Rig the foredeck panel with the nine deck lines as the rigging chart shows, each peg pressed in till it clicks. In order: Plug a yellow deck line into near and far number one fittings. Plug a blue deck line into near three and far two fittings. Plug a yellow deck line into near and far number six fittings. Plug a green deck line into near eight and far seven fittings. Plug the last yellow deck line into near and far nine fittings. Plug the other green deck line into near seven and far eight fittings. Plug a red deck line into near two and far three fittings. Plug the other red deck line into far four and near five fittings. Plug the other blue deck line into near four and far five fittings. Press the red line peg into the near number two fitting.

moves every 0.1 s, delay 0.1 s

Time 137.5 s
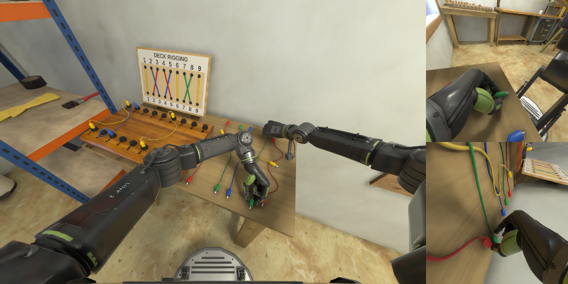C547 R577630391529571565409500541009t515530624i515564626m507544574r490540566l479539559e612566288 L534632303470573439410500544002t516465622i516440623m507457570r490460563l479461557e465585308 E500546

R500499498t500504500i501493499 Lt501494499i501506499m500500497r500500497l500500498
Rt500504500i501493500 Lt501497500i501503500m500500497r500500497l500500498
Rt500501500i500498500 Li501504499m500500497l500500498
Rt501509497i501490496m500500499r500500499l500500499 Lt501493499i501507498m500500497r500499498l500499498
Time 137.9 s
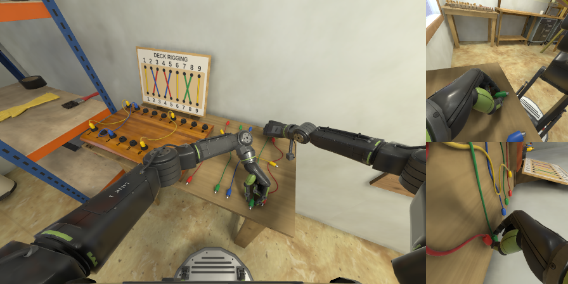C547 R578629391529570565409500541005t515532625i515560626m507544574r490540566l479539559e612566287 L534631303471573439410500543003t516466623i516439624m507456566r491460559l479460554e465585308 E500546

Rt502519493i503482492m500500497r500500497l500500497 Ll500499498
Rt503520492i504480491l501500497 Lm500499498r499499498
R498498498t502517494i503483493m500500497r500500497 L499498499r499499499l500499499
R498493496499501501500t502518493i503481492m500500497r500500497l501501498 L499493499501500500500i501508498m500499499l500499499
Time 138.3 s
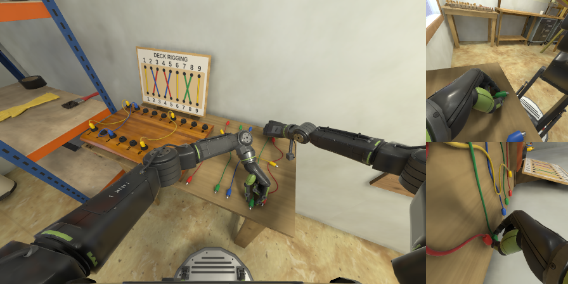C547 R578629391529570565409500541002t515534624i516559625m507544571r490540563l479539557e612566287 L534631303471573439410500543003t516466624i516439624m507456563r490459557l479459552e465585308 E500546

R497486494499502503500t502520492i503479491m500500497l501500498 L499486499503499500500t501492498r500498499
R494476492498505506500t502514496i503485495m500500497r500500497l500500498 L498478501506497500500
R491469491497507509500t501509498i502490497m500500497l500500498 L497472502509496500500e482480511
R488465492496509511500m500500497r500501497l500500498 L494469505511496500500e480475511
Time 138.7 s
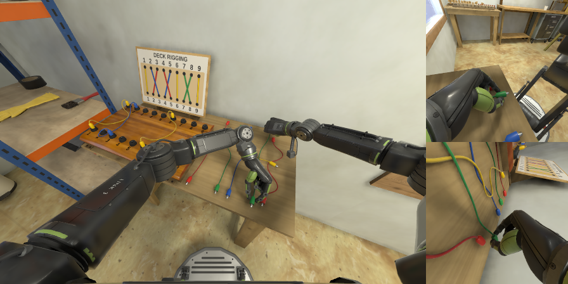C547 R576623388528574561411495546003t515534624i516559625m507544568r490540560l479540554e614564285 L534625304472577443409497540003t516466624i516439624m507455563r490457556l478458551e461582310 E500546

R486465495496511513500m500500497l500501498 L492469507512495500500e480475510
R485467499496512514500m500500497r500501498 L490473509512494500500e479477508
R484472502495512514500 L488477511512494500500e479479506
R482473503495511514500 L487479512512495500500e481477505
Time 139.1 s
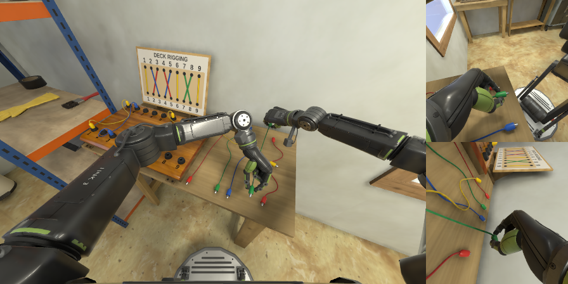C547 R570610387521582553422482560004t515533624i516559625m507544564r490541557l478541552e616561283 L531613308476586455406490532003t516465624i516439624m507455563r490457556l478458551e451571314 E500546

R483474504495511514500t502510497m500501499r500501499l500501499e494493508 L487479512512495500500e480477503
R484474503495512514500 L487480511512495500500e482479502
R484473503495512515500 L488479511513495500500e484480501
R483475503495512515500r499501499 L487480511513494500500e484481500
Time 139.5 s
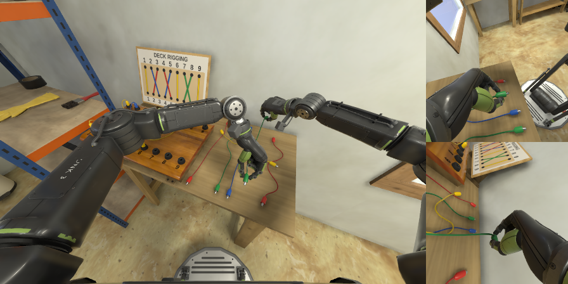C547 R563599388510589543439471574004t515533624i516559625m507545563r490542557l478542551e614558286 L526605314479593470404486522003t516465624i516439624m507455563r490457556l478458551e442561316 E500546

R484476504496512514500 L487481511513494500500e483480499
R482481503496512514500 L486485511513494500500
R482487503495512514500 L485489511514494500500
R480495503495511514500 L484494511514494501500
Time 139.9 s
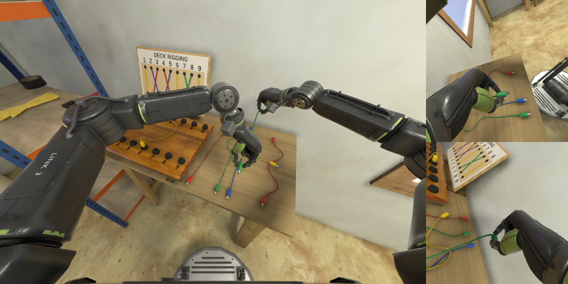C547 R556590390497593537460465585004t515533624i516559625m507545563r490542556l478542551e611557290 L521598321481597488402482510003t516465624i516439624m507455563r490457556l478458551e434553316 E500546

R479500503496511514500 L483497511515494501500
R478504503496512515500 L482500511516493500500
R479505503495512515500 L482501510516493500500
R479505503495512515500 L482502510516493500500
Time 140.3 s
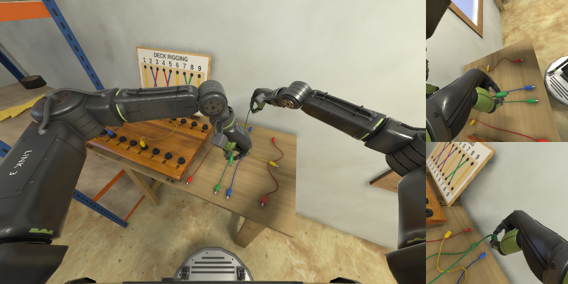C547 R546591392482593532483465592004t515533624i516559625m507545563r489542556l478542551e607560294 L514597327481598509402481496003t516465624i516439624m507455563r490457556l478458551e426547314 E500546

R479505503495512514500e487507510 L482501510516494500500t502490497i501510497
R479506502495512514500 L482502510516494500500t502491498i501508498
R478507502495512514500 L482502511516493500500t502490497i501510497
R478507502496511515500 L482503511516493501500t501492497i501509497e489495495
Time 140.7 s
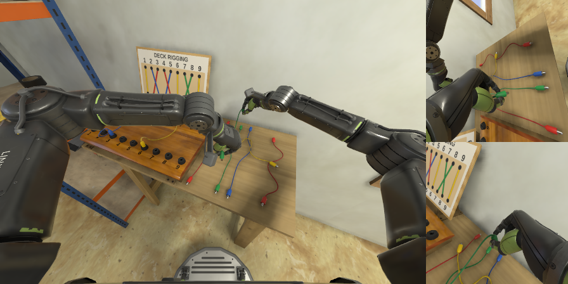C547 R537595393468590530507471595004t515533624i516559625m507545563r489542556l478542551e602564298 L507598332479593530403484482003t517465624i516439625m507455563r490457556l478458551e419544311 E500546

R479505503496511515500 L482502510516493501500
R479506503495512515500 L483503510516493500500t501491497i502510497
R479508503495512514500 L483505510516494500500
R480510503495512514500 L482508510515494501500t500491498i501508498
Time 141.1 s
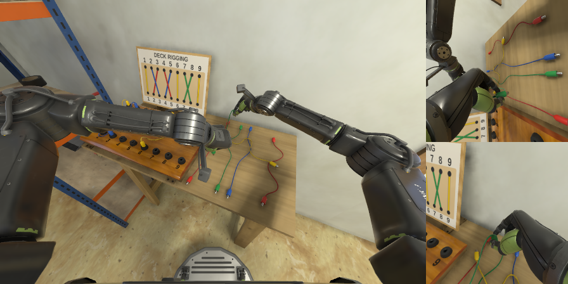C547 R528597395453583531529482594004t515533624i516559625m507545563r489542556l478542551e596570301 L499600338475584548406490469003t517465624i516440625m507455563r490457556l478458551e414544309 E500546

R480511503496512514500e483512507 L483510509515494501500
R482511503496510513500 L485511507513494500500
R486511503496508511500 L487510505511495500500t501491497i502510497
R490507502497506508500 L491508504508497500500
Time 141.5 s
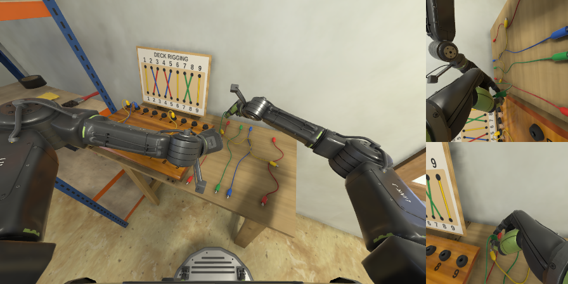C547 R519602397442574534546495589004t515533624i516559625m507545563r489542556l478542551e590575304 L492604343470573562409497459003t517465624i516439625m507455563r490457556l478458551e411549309 E500546

R494504501499505505500 L495505502506498500500
R497501499
R499499499 L499500499
hold
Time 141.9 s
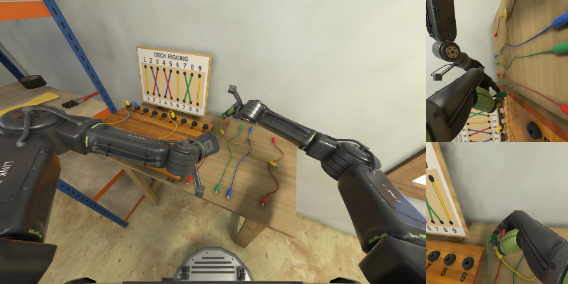C547 R517604398440571536551499586004t515533624i516559625m507545563r489542556l478542551e586578304 L490605344468568566410500456003t517465624i516439625m507455563r490457556l478458551e410553308 E500546

hold
hold
hold
L501499499
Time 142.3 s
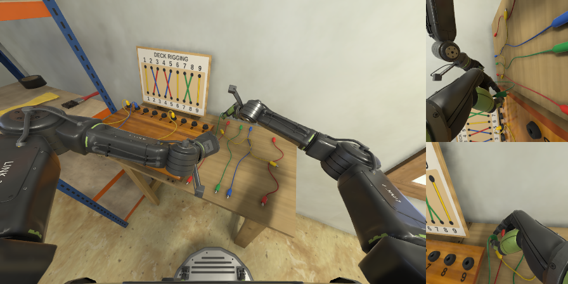C547 R517604398440571536551499586004t515533624i516559625m507545563r489542556l478542551e586578304 L490606344468568566410500456003t517465624i516439625m507455563r490457556l478458551e410553308 E500546

R501499499
hold
hold
hold
B501503503
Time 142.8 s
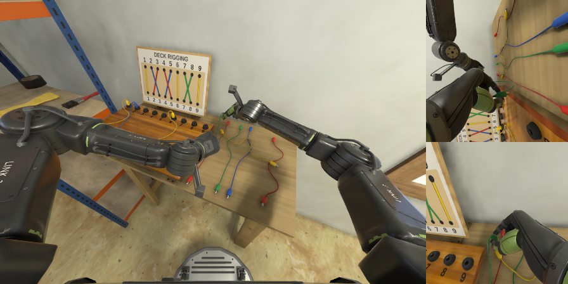C547 R517604399440571536551499586004t515533624i516559625m507545563r489542556l478542551e586578304 L490606344468568566410500456003t517465624i516439625m507455563r490457556l478458551e410553309 E500546

B503513514
B506527529
R493499500499500500500 B509539540
B509541543
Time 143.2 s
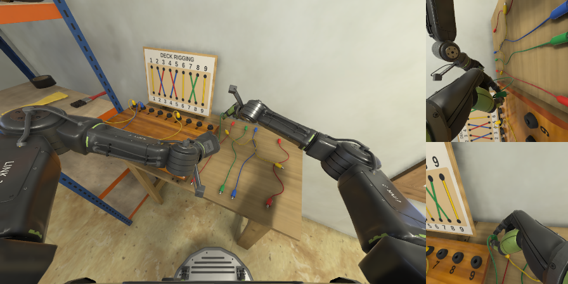C546 R516604399439571536551500586004t515533624i516559625m507545563r489542556l478542551e583578305 L489605344467568566410499456003t517465624i516439625m507455563r490457556l478458551e407553309 E500546

B508534535
B504519520
Rt501512497i502487496r500501500
R513498496t501511497i502488496
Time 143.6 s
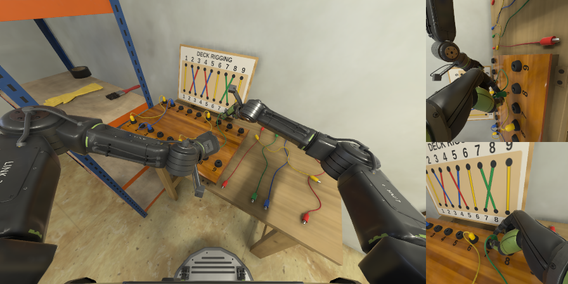C547 R518604398440572536551500586004t515533624i516559625m507545563r489542556l478542551e591578303 L491606344469569565410501456003t517465624i516439625m507455563r490457556l478458551e414553307 E500546

hold
Ri501489496
hold
hold
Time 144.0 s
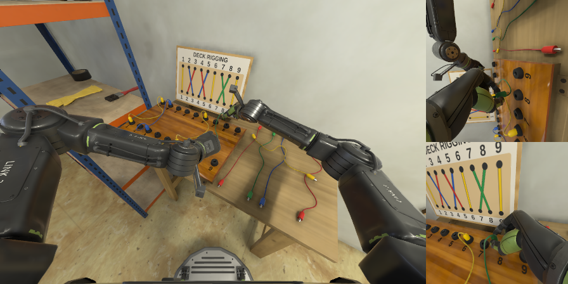C546 R517604399439571536551500586004t515533624i517559626m507545563r490543556l478542551e584578305 L490605344468568566410500456003t517465624i516439625m507455563r490457556l478458551e408553309 E500546

hold
hold
hold
hold
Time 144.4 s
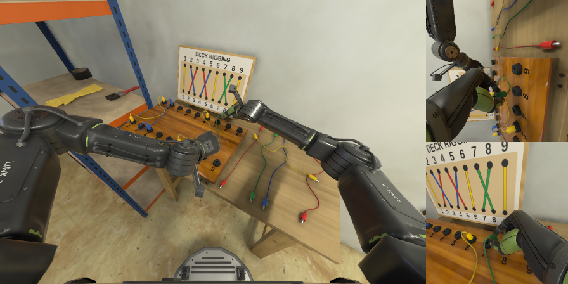C547 R517604398440571536551500586004t515533624i516559625m507545563r490543556l478542551e587578304 L490606344468568566410500456003t517465624i516439625m507455563r490457556l478458551e410553308 E500546

hold
R498500500 L499501499
R498500500 L499503498499500501500
R498501500 L499503498
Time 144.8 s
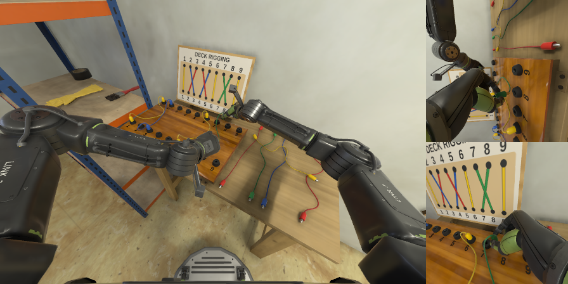C547 R517604399439571536551500586004t515533624i516559625m507545563r490543556l478542551e586578305 L490606344468568566410500456003t517465624i516439625m507455563r490457556l478458551e410553309 E500546

L500502498499500501500
R499500499 L500501498
L500500498
hold
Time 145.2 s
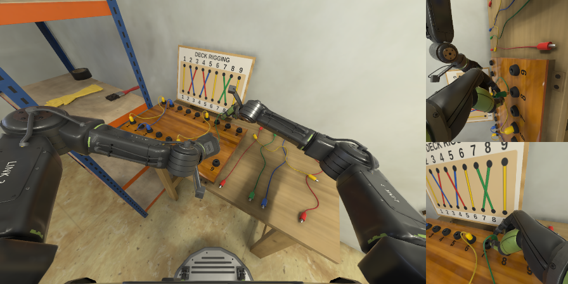C547 R517605399439571536551500586004t515533624i516559625m507545563r490543556l478542551e585579305 L490607344467569565410498456003t517465624i516439625m507455563r490457556l478458551e411554309 E500546

hold
R494501502 L499499499
R488503506500500501500 L499500500
R483504508 L498501501
R483504508
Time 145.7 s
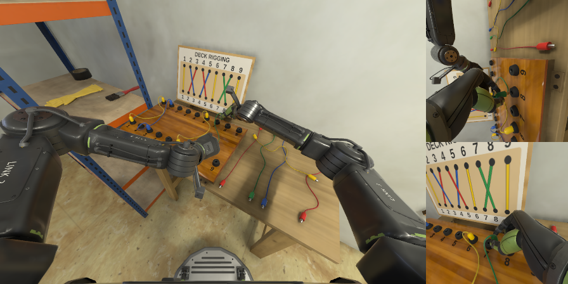C547 R514606401439571536551501586004t515533624i516559625m507545563r490543556l478542551e583579306 L490608344467569565410498456003t517465624i516439625m507455563r490457556l478458551e410554309 E500546

R488505505 L499502499
R495505501 L500504499
R499505499 L500505499
R500504499 L500504499
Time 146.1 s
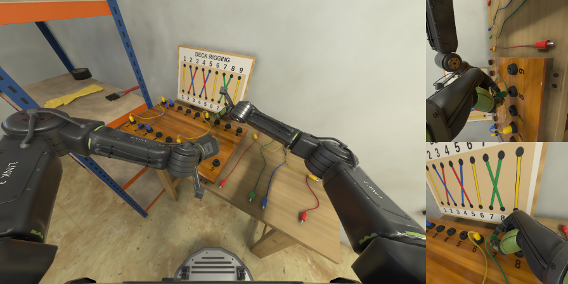C547 R509609403439571536551501586004t515533624i516559625m507545563r490543556l478542551e577580307 L489609344467569565410498456003t517465624i516439625m507455563r490457556l478458551e410555309 E500546

R500504499 L500503499
R500505499t500514495i502487495 L499503499
R500505499t500516494i503484494 Lt501490497i501512496
Rt500518493i503482493 Lt502487496i502514495
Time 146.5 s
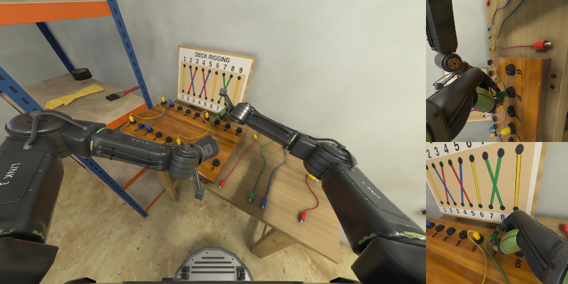C546 R509610404439570536551500586004t516533624i516559625m507545563r490543556l478542551e577581308 L489610344467569565410498456003t516465624i516439625m507455563r490457556l478458551e410556309 E500546

Rt500520493i503480492 Lt503485495i503516494
Rt500522492i503478491 Lt503483494i503518493
Rt501526489i505473487 Lt503477491i504523490
R500503498t501529488i505471486 L499502499t504473488i505527487
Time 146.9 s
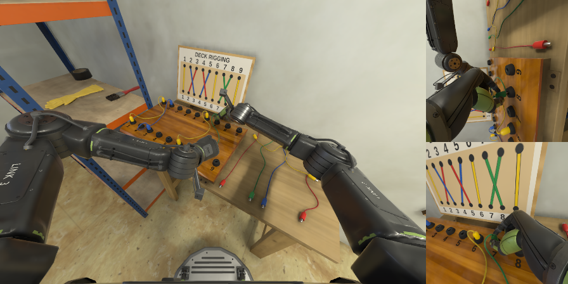C546 R509610404439570536551500586003t516534624i516558625m507545563r490543556l478542551e576581308 L489611344467569565410498456002t516465624i516440625m507455563r490457556l478458551e410556309 E500546

R500504497499500499500t501529487 L499503499t504472488i505528487
R500505497499501499500i506471485 L499504499
R500507498499503500500 L498505499
R500508498499507500500 L498506499
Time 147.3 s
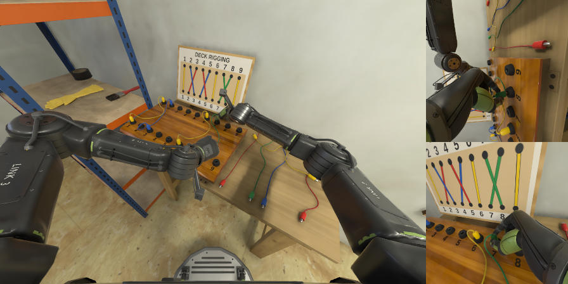C546 R509610404439571536551500586002t516534624i517558625m507545562r490543556l478542551e576581308 L489611344467569565410499456001t516464624i517440625m507455563r490457556l478458551e410556309 E500546

R499509497499510499500 L497506499
R499509497499512499500e489503502
R499509498499512499500 L497506499
R499509498499508499500
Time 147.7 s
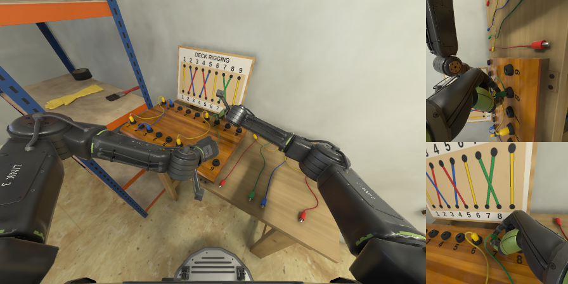C546 R509611404444570544562500578002t516535624i516559625m507545562r490543556l478542551e574583309 L489612345468568565410499457001t516464624i517440625m507455563r490457556l478458551e410557309 E500546

hold
hold
R500509498500500498500t501532485i506467482 L497506499t507470485i506532483
R499509497502501497500t502535483i507464480 L496508499498499502500t507467483i507534481
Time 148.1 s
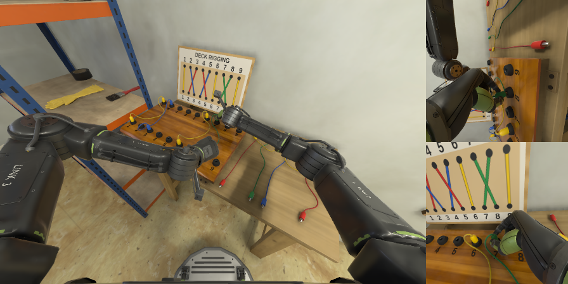C546 R509611404447570548567500574002t516534624i516558625m507545562r490543556l478542551e572583309 L489612345468568566410499457001t516464624i517440625m507455563r490457556l478458551e410557309 E500546

R499510497502503497500t502535482i507464479 L495508499i507535481
R499510497501505498500 L496508499
R499512498500507499500 L496509500
R499514498499508499500 L495510500
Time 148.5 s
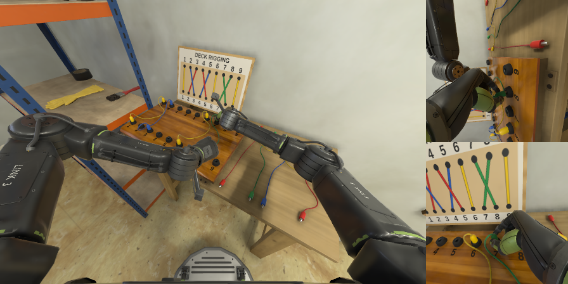C546 R509611404451569553570495571002t516535624i517559625m507545562r490543556l478542551e570584309 L489612345467568565410498456001t516463624i516440625m507455563r490457556l478458551e410558310 E500546

R499515498498509499500 L495511499
R499515499498509499500t504535482 Lt504466482i507534481
R500515499498506499500 L495511500
hold
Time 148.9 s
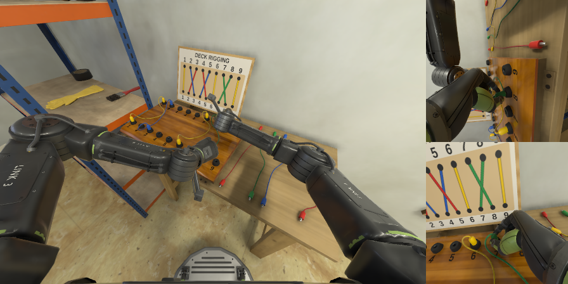C546 R508612404458569559578494563002t517535623i517559625m507545562r490543556l478542551e566586310 L489613345467568565410498456001t517463623i516440625m507455563r490457556l478458551e410558310 E500546

R500514499497501499500
hold
hold
R499507499 L496507501
